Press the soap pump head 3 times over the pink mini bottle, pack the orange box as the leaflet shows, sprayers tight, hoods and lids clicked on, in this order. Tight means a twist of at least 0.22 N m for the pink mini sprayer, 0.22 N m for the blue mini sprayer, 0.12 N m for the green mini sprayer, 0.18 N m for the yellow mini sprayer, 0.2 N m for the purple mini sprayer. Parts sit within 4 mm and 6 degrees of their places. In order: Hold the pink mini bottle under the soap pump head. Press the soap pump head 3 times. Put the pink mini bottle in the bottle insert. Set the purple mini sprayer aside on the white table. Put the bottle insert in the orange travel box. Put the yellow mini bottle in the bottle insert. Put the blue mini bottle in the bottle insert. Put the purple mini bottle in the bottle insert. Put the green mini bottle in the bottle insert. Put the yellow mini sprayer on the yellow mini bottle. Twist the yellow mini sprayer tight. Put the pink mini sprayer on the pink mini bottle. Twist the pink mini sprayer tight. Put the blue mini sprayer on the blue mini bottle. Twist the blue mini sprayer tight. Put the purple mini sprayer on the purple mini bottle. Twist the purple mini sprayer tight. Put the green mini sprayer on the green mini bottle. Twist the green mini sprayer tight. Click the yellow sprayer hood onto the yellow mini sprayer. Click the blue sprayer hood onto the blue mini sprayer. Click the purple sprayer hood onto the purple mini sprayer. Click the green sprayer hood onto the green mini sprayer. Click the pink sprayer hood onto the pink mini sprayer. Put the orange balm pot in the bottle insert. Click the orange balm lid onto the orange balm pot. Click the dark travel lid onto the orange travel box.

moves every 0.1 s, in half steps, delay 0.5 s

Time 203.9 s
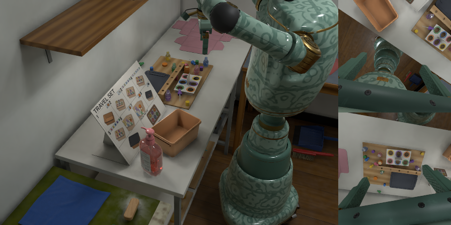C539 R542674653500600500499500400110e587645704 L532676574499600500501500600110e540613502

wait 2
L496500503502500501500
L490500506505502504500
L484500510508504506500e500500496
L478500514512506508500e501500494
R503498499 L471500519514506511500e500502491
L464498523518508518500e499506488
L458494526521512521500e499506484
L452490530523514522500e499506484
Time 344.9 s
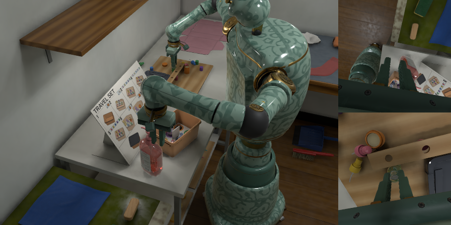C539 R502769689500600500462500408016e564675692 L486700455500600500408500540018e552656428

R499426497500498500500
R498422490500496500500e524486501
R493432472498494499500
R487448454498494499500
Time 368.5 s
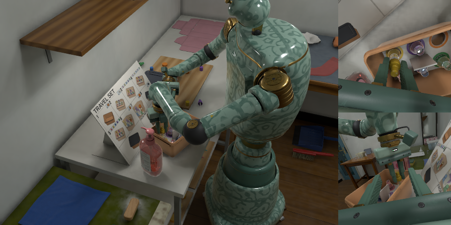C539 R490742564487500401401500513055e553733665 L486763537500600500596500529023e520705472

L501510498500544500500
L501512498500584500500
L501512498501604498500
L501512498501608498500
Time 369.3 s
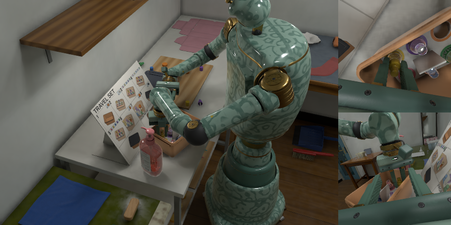C539 R490742564487500401401500513055e553733665 L486768537500600500599500487023e519704473

L501512498503608499500
L501512498503608499500
L501512498500608500500
L503512499500608500500e497494505
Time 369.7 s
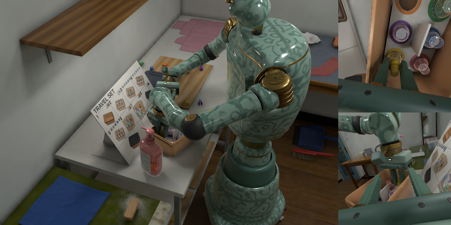C539 R490742564487500401401500513055e553733665 L486768537500600500560500420023e517698473

L503512499501608498500
L501512498501608498500
L503512499501608498500
L503512499501608498500
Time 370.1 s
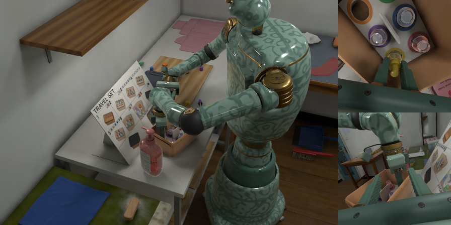C539 R490742564487500401401500513055e553733665 L486768537500600500493500400023e516693473

L503512499501608498500
L503512499501608498500
L504512497501608498500
L504512497501608498500
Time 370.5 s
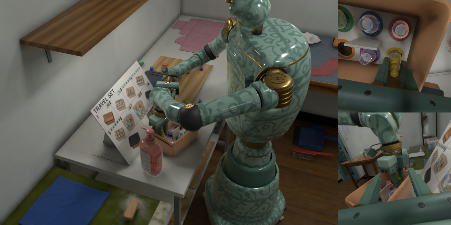C539 R490742564487500401401500513055e553733665 L486768537499600500423500436023e515690475

L504512497499608497500
L504512497499608497500
L504512497499608497500
L504512497499608497500
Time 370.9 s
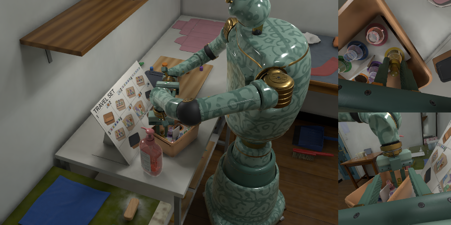C539 R490742564487500401401500513055e553733665 L486768537499600500402499522023e513684476

L504512497499608497500
L504512497501600498500
L504512497501564498500
L504512495498524499500
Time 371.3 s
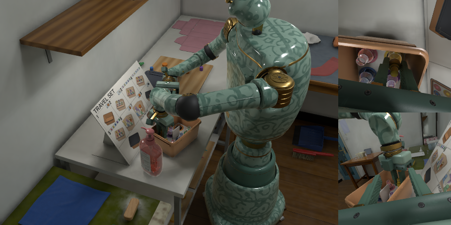C539 R490742565487500401401500513055e553733665 L486768537499600501440499580023e513681478

hold
hold
L504504497
L504496497499498497500
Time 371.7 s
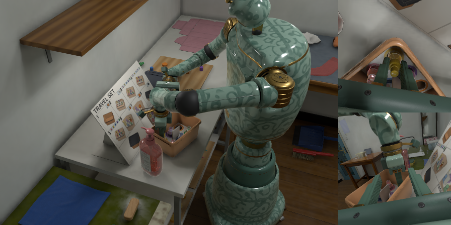C539 R490742565487500401401500513055e553733665 L485768537499600501514499599023e513678479

L504482497499486497500
L501464498500470500500
L500452500499448502500
L500450500497430501500
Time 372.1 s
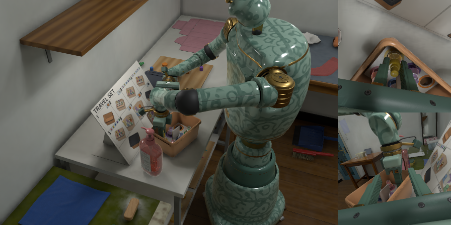C539 R490742565487500401401500513055e553733665 L486768537499600500524500597023e512677480

L500448500498422499500
R501500498 L500448500500420500500e504482487
R500500491 L500450500500420500500e505484485
R500500482 L501450498500420500500e505480489
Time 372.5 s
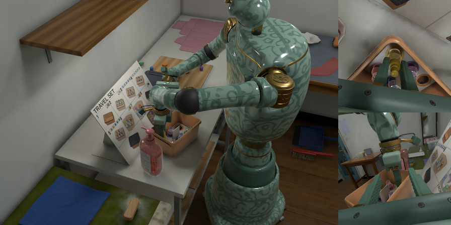C539 R490742564487500401401500513055e553733665 L486763537500600500508500600023e513674478

R499500466 L500448500500420500500e505480489
R497498452 L500448500497420501500
R496500440 L500450500497420501500
R495500433 L502450501500422500500
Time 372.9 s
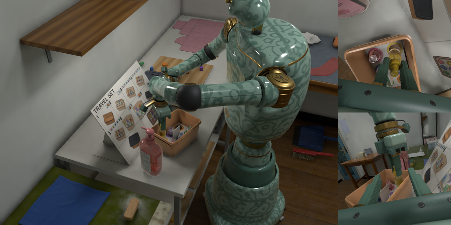C539 R490742564487500401401500513055e553733665 L486753537500600500458500591023e514670476

R496500431 L503460499500436500500
R494500435 L501472498500448500500
R495500442 L500484500500434500500
R494500448 L500494500498412499500
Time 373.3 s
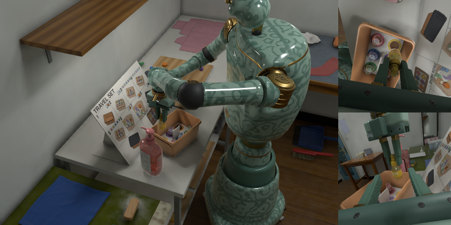C539 R489742557487500401401500513055e550736661 L486742537500600500413500550023e515665474

R496500458 L500500500497402501500
R496500467 L500500500499402502500
R498500477 L502500501499402502500
R501500485 L502500501499402502500
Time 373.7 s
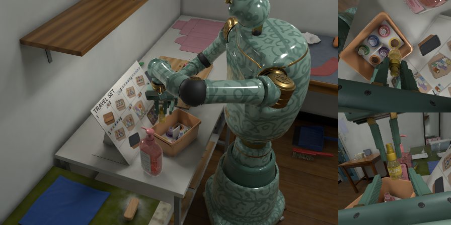C539 R488742543488500401401500512055e543739652 L486733537500600500400500502023e516662472

R501500494 L502500501499400502500
L502500501500400500500
L500500500498400499500
L500498500497406501500
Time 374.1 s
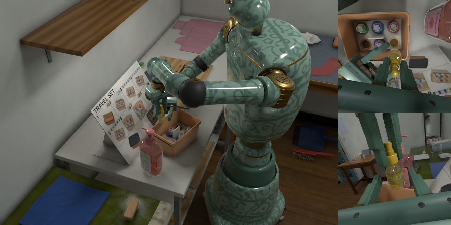C539 R487742533488500401401500512055e538740645 L486733537500600500422500437023e516663472

L502498501499442502500
R500498500500502500460
R500498500500502500460
R503500499500500500460 L500500500500500500500
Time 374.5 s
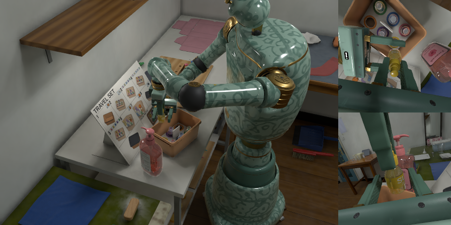C539 R487742531487500401401500513055e537741644 L486733537500600500496500400023e515667471

R503500499500498500490
R503500499500498500490
R502498501500500500490
hold
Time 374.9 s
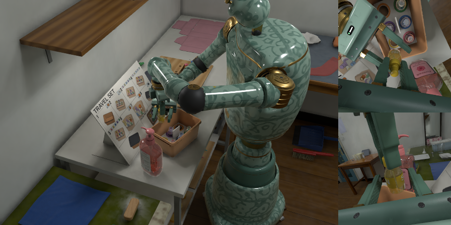C539 R486742531487500401401500513050e537741644 L486733537500600500531500405023e515668471

hold
R503500499
hold
hold
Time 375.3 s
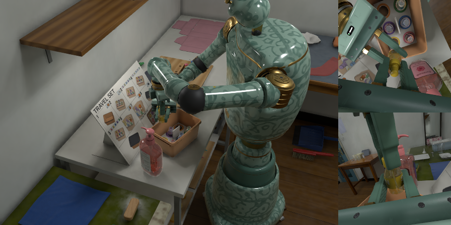C539 R486742531487500401401500513030e537741644 L486733537500600500531500405023e515668471

L500498500500540500500
L500498500500582500500
L500498500502598501500
L500498500502598501500
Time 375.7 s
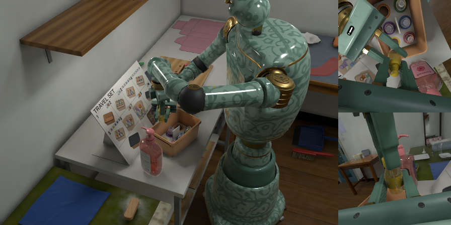C539 R486742531487500401401500513030e537741644 L486733537500600500531500405023e515668471

L500498500500598500500
L499498502500600500500
L499498502500598500500
L500498500502598501500
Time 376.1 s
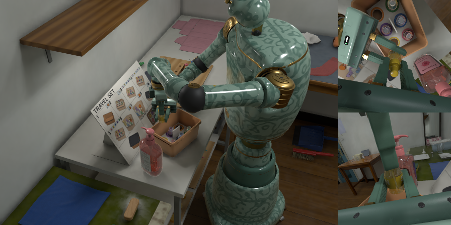C539 R486742531487500401401500513030e538741644 L486733537500600500492500400023e515666471

L502498501503598499500
L502498501501598498500
L501498503500598500500
L501498503502598501500
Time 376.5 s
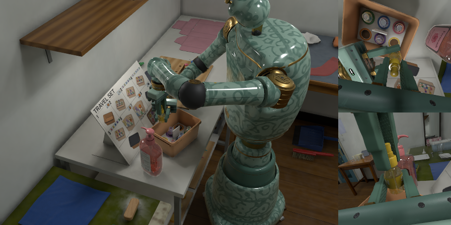C539 R486742531487499401401500513030e538741643 L486733537500600500427500432023e516663472

L500498500503598499500
L500498500503598499500
L502498501502598501500
L502498501502600501500
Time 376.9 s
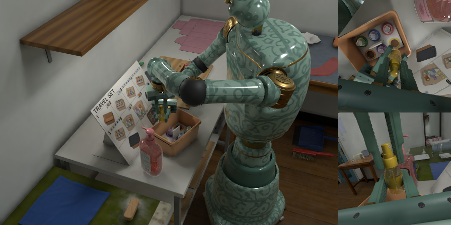C539 R487742531487500401401500513030e538741644 L486733537500600500400500498023e516661473

L502496501501600498500
L502496501501602498500
L502498501500602500500
L502498501500596500500
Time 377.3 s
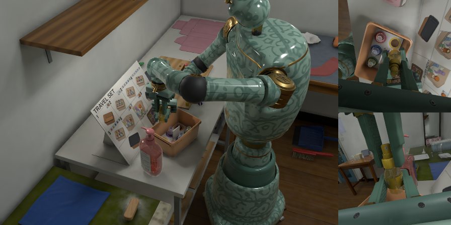C539 R486742531486500401401500514030e538741644 L486733536500600500425500566023e516659473

L502498501501562498500
hold
hold
hold
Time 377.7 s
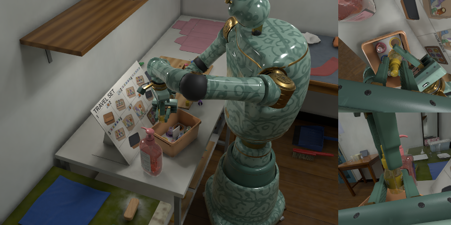C539 R486742531485500401401500515030e538741644 L486733537500600500488500599023e516657474

R502498501500496500518
hold
hold
hold
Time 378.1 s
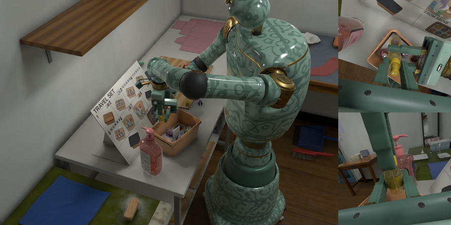C539 R486742531485500401401500515030e538741644 L486733537500600500523500597023e516657474

R503498504
R503498512
R505500527
R508500544
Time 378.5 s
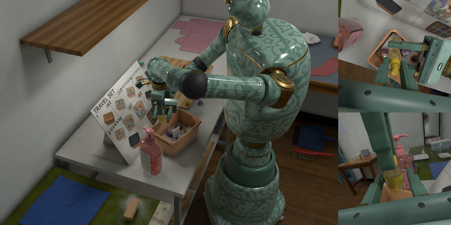C539 R486742531486500401401500514048e537740644 L486733537500600500524500597023e516657474

R510498558
R511498570
R512502577502500501500 L502502501
R513504582504500500500 L502508501
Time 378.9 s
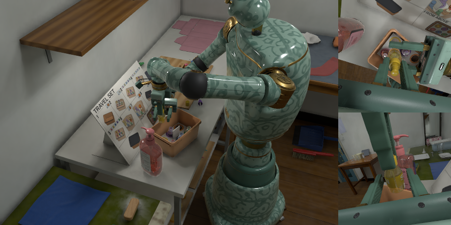C539 R487742533487500401401500513048e539740646 L486733537500600500524500597023e516657474

R516506586508502497500 L503518499
R520508592511502496500 L500530500
R522512595512502497500 L500542500
R523514598515502496500 L502550501
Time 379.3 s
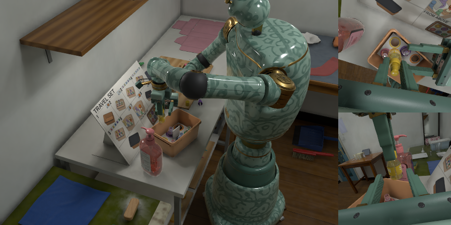C539 R488742544487500401401500513048e544738654 L486733537500600500524500597023e516657474

R523514598515502496497e549444555 L502552501
R523514598515502496500e558456541 L502554501
R525514599515502496500e563464531 L503552499
R523514598515502496500e564470524 L503546499
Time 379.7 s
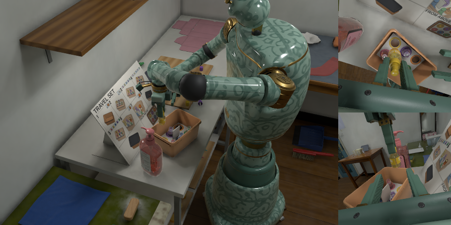C539 R492744563485507401401501515048e552731667 L486737537500600500524500597023e516659475

R523514598515502496497e565478516 L502534501
R523516600515504496500e561478512 L500522500
R523516603517504497500e551466514 L500512500
R523516600517504497500e538462514
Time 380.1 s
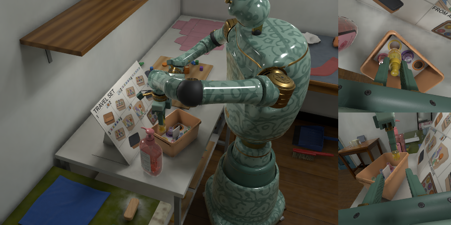C539 R498747588483520403402502518045e567717681 L486750537501600500524500597023e514668476

R523516600516502494496e539468510
R522516602516504494500e540488500
R522516602515504496500e536496495
R523514603517504497500e533502492
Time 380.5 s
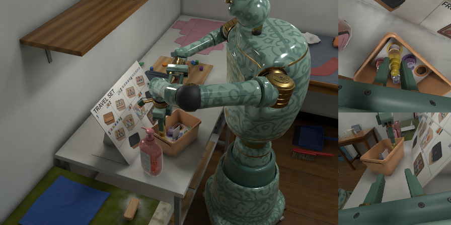C539 R503750610481531407402502521042e580711684 L486757537500600500524500597023e513672477

R523514603517504497496e525500494
R523516604516504494500e519506494
R521516604516504494500e510498498
R523516604517504497500e504492502
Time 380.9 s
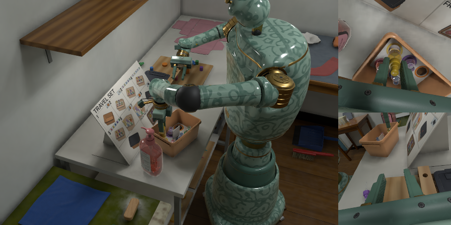C539 R507753630480542411403503524038e587707685 L486757537500600500524500597023e513672477

R523516603517504497496e498492504
R523516604518506495500e494496504
R522516606518506495500e488494505
R524516605518504495500e483492507
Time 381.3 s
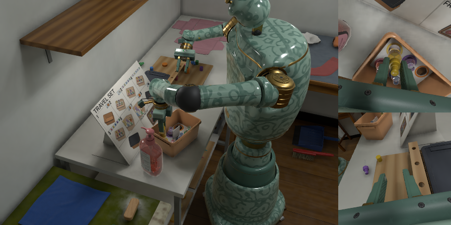C539 R513756652479552418404502527034e593707684 L486757537500600500524500597023e513672477

R524518601517504497496
R522520593515504496500
R518526578513504495500
R514530558512504497500
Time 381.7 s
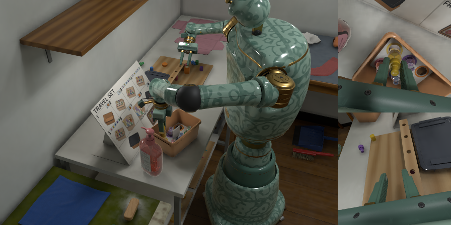C539 R518759674477562425405502530030e593706684 L486757537500600500524500597023e513672477

R508530537510504498496
R503524517
R502516505
R502508501503500499500
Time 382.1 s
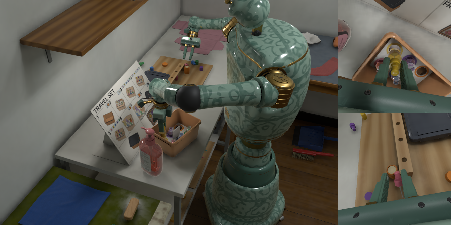C539 R523763696477571433406500533026e588704686 L486757537500600500524500597023e513672477

hold
hold
hold
hold
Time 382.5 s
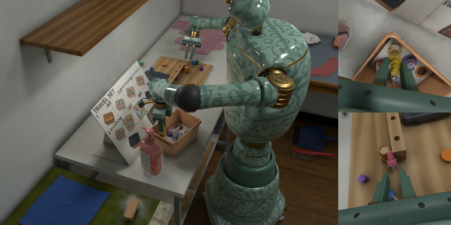C539 R525769704477575438406500535022e583705687 L486757537500600500524500597023e513672477

L501500498
hold
hold
hold
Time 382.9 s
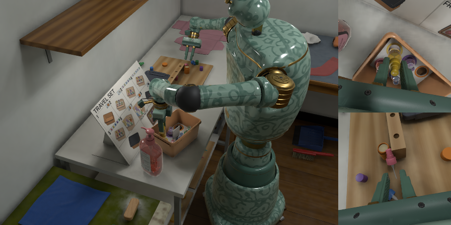C539 R525770705477576439406500535022e583705687 L486757537500600500524500597023e513672477

R500502496 L500502500
R502506492 L498508499
R500514487 L500514500
R498520481 L500520500
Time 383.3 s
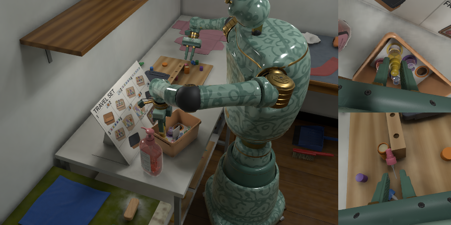C539 R525770705477576439406500535022e583705687 L486757537500600500524500597023e513672477

R495524478 L500526500
R495526478 L500530500502500501500
R495522482 L500530500
R496516485 L503526499
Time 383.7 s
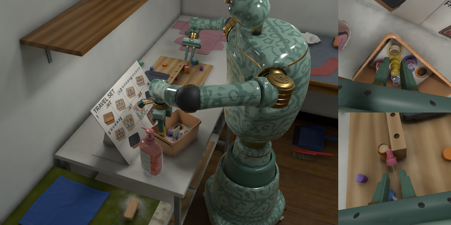C539 R525771703477576439406500535022e584706686 L486759537500600500524500597023e513673477

R498510490 L502518501
R500504496 L500510500
hold
R500500500 L501502498
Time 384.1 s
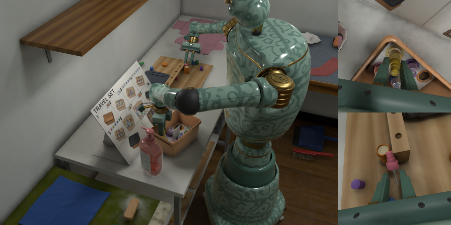C539 R524777699477576439406500535022e584709685 L486765537500600500524500597023e513677478

R500500500499500502478 L501502498500500500515
L501502498500500500506
hold
hold
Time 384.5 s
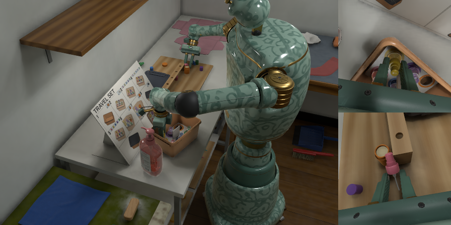C539 R523779697477576439406500535022e585710684 L486768537500600500524500597023e513679479

hold
L500492500
L500484500
L500472500
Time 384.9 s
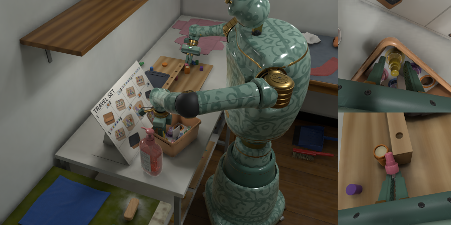C539 R523779697477575439406500535005e585710684 L486769537500600501524499597029e513679478

L502462501
L502458501
L500460500
L500468500
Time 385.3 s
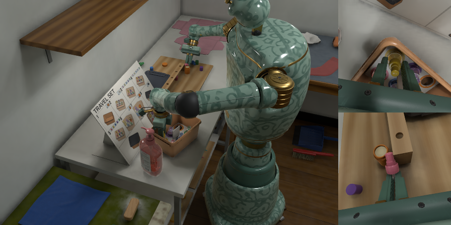C539 R523779697477575439406500535005e585710684 L486768537500600501524499597029e513679478

L500480500
L501492498
L501498498
hold
